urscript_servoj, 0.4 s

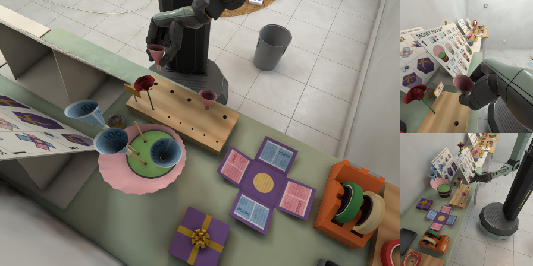R joints -32 -4 99 -52 -108 152, 465 4 885, 57 -29 -77, -46 -89 0, 8, tips 20 36 148, 22 73 150, 8 54 76, -13 51 68. Torso joints 749. Camera 944 165 1369, -46 -2 -89, -11 99 4
servoj([-0.5626, -0.0695, 1.7328, -0.9050, -1.8922, 2.6511])
rq_move(238)
set_thumb([0.020, 0.036, 0.148])
set_index([0.022, 0.073, 0.150])
set_middle([0.008, 0.054, 0.076])
set_ring([-0.013, 0.051, 0.068])
set_torso([0.749])

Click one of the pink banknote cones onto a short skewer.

servoj([-0.5101, 0.0047, 1.8455, -1.0237, -1.9315, 2.3942])
rq_move(255)
set_thumb([0.021, 0.042, 0.147])
set_index([0.022, 0.067, 0.148])
